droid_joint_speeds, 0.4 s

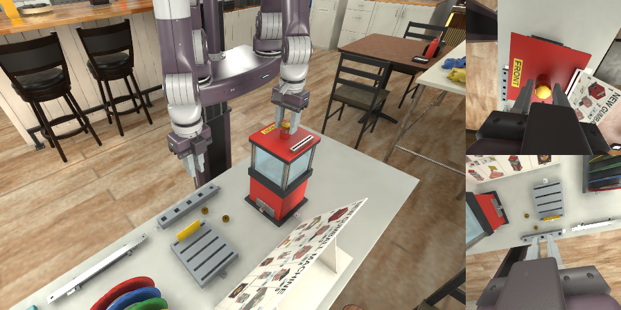R joints 38 10 37 110 0 23 -36, 302 -378 334, 0 0 -100, -3 -100 0, 17. L joints -41 23 29 91 0 37 134, 363 -75 354, 0 0 -100, 100 5 0, 41. Torso joints 878. Base. Camera 721 -618 772, -57 51 -64, 68 73 -2

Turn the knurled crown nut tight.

[0.00, 0.00, 0.00, 0.00, 0.00, 0.00, 0.00, 0.82, 0.01, -0.01, 0.01, 0.01, 0.02, -0.01, 1.10, 0.98, 0.000, 0.000, 0.000, 0.000]
